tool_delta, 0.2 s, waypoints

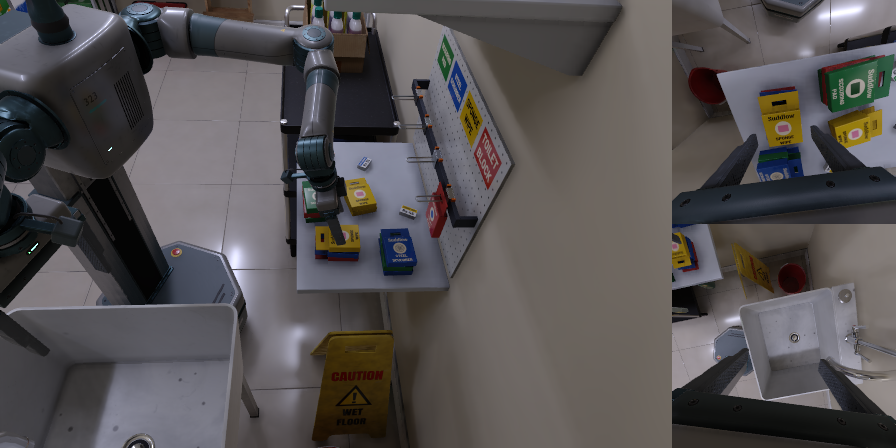R -349 568 286, 0 100 0, -29 0 -96, 128. L 66 859 686, 28 96 2, -4 -1 100, 97. Base. Camera 974, 5 78 62, 100 -7 0

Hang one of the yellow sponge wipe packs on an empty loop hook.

R500500500 L502500502500502500500 B500500500
